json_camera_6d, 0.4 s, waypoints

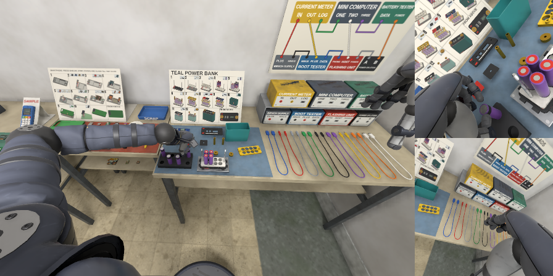R 316 -33 285, 0 70 71, 34 -67 66, 96, tips 15 -12 123, 21 106 124, 4 106 125, -13 107 122, -28 104 102. L -91 57 732, 0 70 71, -39 66 -65, 12, tips 18 -28 106, 18 -66 108, 7 -44 74, -10 -40 66, -21 -39 60. Base. Camera 620, 0 -70 -71
{"right": {"position": [0.316, -0.033, 0.285], "rotation": [-0.939, -0.245, 0.241, 0.343, -0.670, 0.658], "gripper": 0.096, "thumb": [0.015, -0.012, 0.123], "index": [0.021, 0.106, 0.124], "middle": [0.004, 0.106, 0.125], "ring": [-0.013, 0.107, 0.122], "little": [-0.028, 0.104, 0.102]}, "left": {"position": [-0.091, 0.057, 0.732], "rotation": [0.922, 0.277, -0.270, -0.387, 0.657, -0.647], "gripper": 0.012, "thumb": [0.018, -0.028, 0.106], "index": [0.018, -0.066, 0.108], "middle": [0.007, -0.044, 0.074], "ring": [-0.010, -0.040, 0.066], "little": [-0.021, -0.039, 0.060]}, "base": [0.000, 0.000, 0.000]}

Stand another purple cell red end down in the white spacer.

{"right": {"position": [0.316, -0.033, 0.285], "rotation": [-0.939, -0.245, 0.241, 0.343, -0.670, 0.658], "gripper": 0.096, "thumb": [0.015, -0.012, 0.123], "index": [0.021, 0.106, 0.124], "middle": [0.004, 0.106, 0.125], "ring": [-0.013, 0.107, 0.122], "little": [-0.028, 0.104, 0.102]}, "left": {"position": [-0.092, 0.058, 0.733], "rotation": [0.922, 0.277, -0.269, -0.386, 0.658, -0.647], "gripper": 0.007, "thumb": [0.018, -0.032, 0.106], "index": [0.018, -0.062, 0.108], "middle": [0.007, -0.044, 0.074], "ring": [-0.010, -0.040, 0.065], "little": [-0.021, -0.039, 0.060]}, "base": [0.000, 0.000, 0.000]}
